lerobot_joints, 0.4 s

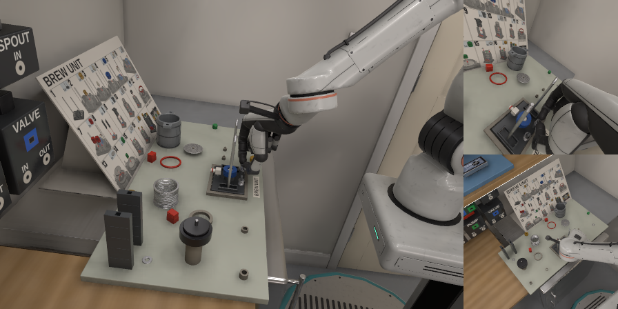R joints -20 3 131 -67 59 111, 517 27 906, 13 5 -99, 36 -93 0, 0, tips 23 51 155, 26 79 157, 9 64 89, -14 61 79, -31 59 72. Torso joints 478. Base. Camera 497 716 1342, 7 -86 -51, -98 -15 12
{"j1.pos": -20.1, "j2.pos": 3.0, "j3.pos": 131.1, "j4.pos": -67.0, "j5.pos": 59.0, "j6.pos": 111.1, "grip.pos": 0, "thumb_x.pos": 22.9, "thumb_y.pos": 51.0, "thumb_z.pos": 155.2, "index_x.pos": 25.9, "index_y.pos": 79.0, "index_z.pos": 156.9, "middle_x.pos": 9.3, "middle_y.pos": 64.3, "middle_z.pos": 89.4, "ring_x.pos": -14.5, "ring_y.pos": 60.7, "ring_z.pos": 79.3, "little_x.pos": -31.2, "little_y.pos": 59.1, "little_z.pos": 72.4, "t1.pos": 478.0, "forward.pos": 0.0, "left.pos": 0.0, "turn_left.pos": 0.0}

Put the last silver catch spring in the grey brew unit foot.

{"j1.pos": -20.2, "j2.pos": 3.4, "j3.pos": 131.2, "j4.pos": -67.2, "j5.pos": 58.7, "j6.pos": 111.7, "grip.pos": 0, "thumb_x.pos": 23.6, "thumb_y.pos": 57.7, "thumb_z.pos": 152.4, "index_x.pos": 27.1, "index_y.pos": 72.9, "index_z.pos": 153.7, "middle_x.pos": 9.3, "middle_y.pos": 64.4, "middle_z.pos": 89.4, "ring_x.pos": -14.0, "ring_y.pos": 60.4, "ring_z.pos": 79.5, "little_x.pos": -30.6, "little_y.pos": 59.0, "little_z.pos": 72.4, "t1.pos": 478.0, "forward.pos": 0.0, "left.pos": -0.1, "turn_left.pos": 0.0}
